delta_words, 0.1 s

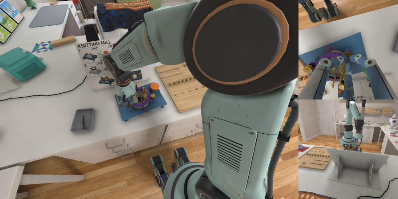R -107 504 323, 0 100 -1, -89 0 46, 8, tips 0 -12 147, 11 6 147, -11 6 146. Camera 642, 0 83 55, 100 0 0

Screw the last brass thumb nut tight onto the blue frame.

R right 0 ccw 29 open 1t500500499i500500500m500500500
